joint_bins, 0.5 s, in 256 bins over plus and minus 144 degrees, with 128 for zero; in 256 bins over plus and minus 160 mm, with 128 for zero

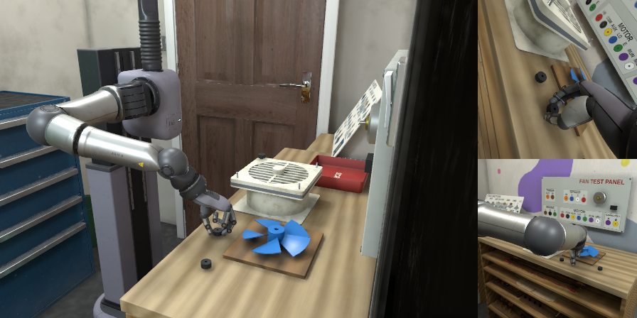R joints 96 92 70 110 -84 -41 -18, 442 -318 15, 0 0 -100, 86 50 0, 17, tips 12 24 104, 20 52 105, 5 54 105, -8 36 47. Torso joints 697. Base. Camera 803 -1007 463, -38 86 -33, 91 41 0

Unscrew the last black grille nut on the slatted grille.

133 130 133 136 118 119 149 97 128 123 128 128 133 128 128 134 128 128 127 131 128 128 128 128
